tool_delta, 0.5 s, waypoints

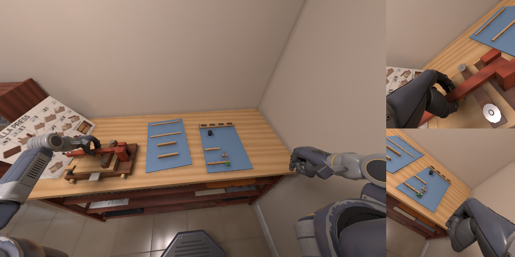R 365 440 224, 0 100 -1, -9 1 100, 0, tips 21 44 80, 17 48 124, 6 44 75, -10 40 66, -22 38 59. L -525 580 398, 0 100 -2, 9 -2 -100, 26, tips 15 -26 125, 24 -68 125, 6 -67 125, -10 -40 65, -21 -39 58. Base. Camera 702, 0 72 70, 100 0 0

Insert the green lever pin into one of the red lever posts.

R500500500500500500500t500499500i500500500m500500499r500499500l500500500 L576507455504499519483t501490498i500507499m500505499r500499499l500500500 B500500500
